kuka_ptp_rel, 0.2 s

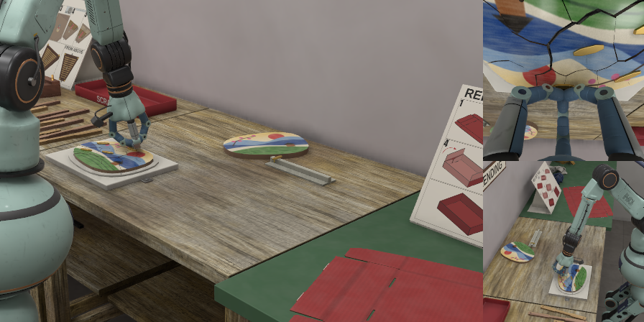R joints -31 32 122 -54 11 13, 388 225 34, 24 4 -97, 33 94 11, 0, tips 0 -7 132, 5 4 132, -6 3 133. Torso joints 276. Base. Camera -548 -1307 660, 60 72 -35, 77 -64 1

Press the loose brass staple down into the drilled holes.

PTP_REL {A1 -0.02, A2 -0.79, A3 0.01, A4 3.07, A5 0.51, A6 -3.11}
